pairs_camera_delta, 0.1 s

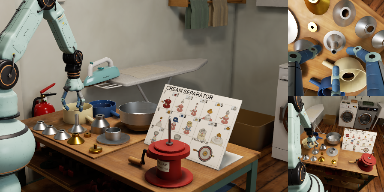R -344 55 2038, 0 97 26, -71 -18 68, 62, tips 0 -46 147, 31 18 147, -31 18 147. Base. Camera 721, 0 -97 -26

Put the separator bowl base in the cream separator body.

position x=+2 y=+15 z=+7 rotation rx=+0.4 ry=+0.1 rz=-0.2 grip=-11 thumb thumb_x=+0 thumb_y=+12 thumb_z=+0 index index_x=-3 index_y=-2 index_z=+0 middle middle_x=+3 middle_y=-2 middle_z=+0
